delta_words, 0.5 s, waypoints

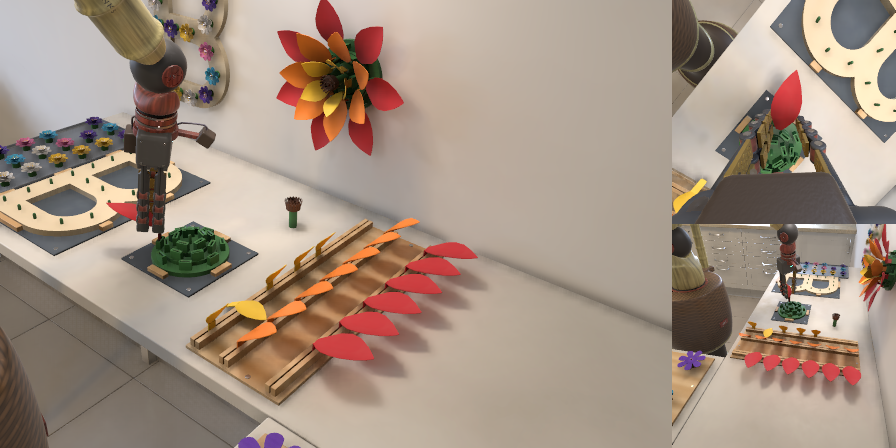R -286 577 976, -14 98 10, -13 -12 98, 38. Base. Camera 647, 3 51 86, 100 -6 0

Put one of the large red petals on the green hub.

R down 8 close 1 B500500500
